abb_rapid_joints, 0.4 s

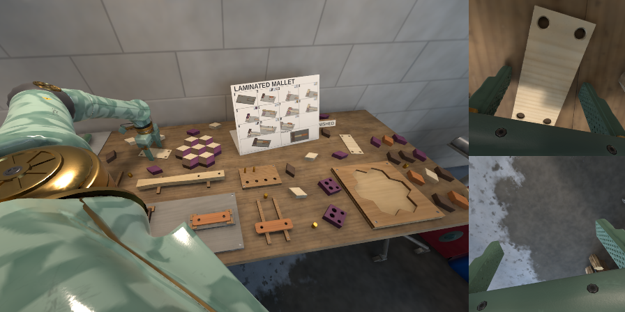R joints 105 85 -109 118 -123 98 -107, 368 -415 145, 0 0 -100, 93 36 0, 110. L joints 90 88 -123 65 126 -65 -64, 286 695 13, -1 0 -100, 80 60 -1, 80. Torso joints 358. Base. Camera 119 54 555, 52 46 -72, 67 -75 0
T_ROB_R: MoveAbsJ [105.5,84.5,-108.7,118.1,-123.2,97.9,-107.0], vmax, fine, tool0;
T_ROB_R: g_MoveTo 110.0;
T_ROB_L: MoveAbsJ [90.1,88.2,-123.1,65.0,125.8,-65.2,-63.8], vmax, fine, tool0;
T_ROB_L: g_MoveTo 80.1;
Set_torso [357.9];
Set_base [0.0,0.0,0.0];

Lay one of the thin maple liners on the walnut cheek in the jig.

T_ROB_L: MoveAbsJ [89.8,88.0,-123.2,64.7,126.4,-64.9,-64.2], vmax, fine, tool0;
T_ROB_L: g_MoveTo 40.1;
Set_base [0.0,0.1,0.0];
